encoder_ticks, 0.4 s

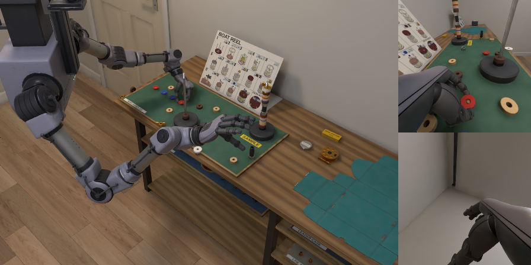R joints 26 14 111 138 30 -136, 684 -318 495, 92 -36 -18, 16 -9 98, 96, tips 15 -12 123, 26 105 124, 5 106 125, -16 106 122, -40 102 103. L joints 21 39 51 81 -75 -43, 459 478 26, -22 -45 -87, -94 35 5, 14, tips 15 -25 124, 22 -65 125, 5 -44 67, -11 -40 59, -27 -38 55. Torso joints 491. Base. Camera 544 -1308 1369, 0 75 -66, 100 -1 -1
2342,2211,3305,3617,2392,504,96,15,-12,123,26,105,124,5,106,125,-16,106,122,-40,102,103,2289,2491,2628,2968,1192,1554,14,15,-25,124,22,-65,125,5,-44,67,-11,-40,59,-27,-38,55,491,0,0,2048

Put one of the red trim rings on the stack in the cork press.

2342,2211,3306,3617,2392,504,96,15,-12,123,26,105,124,5,106,125,-16,106,122,-40,102,103,2265,2511,2689,2982,1186,1597,1,16,-32,122,21,-58,124,5,-44,65,-11,-41,58,-27,-39,53,491,0,0,2048
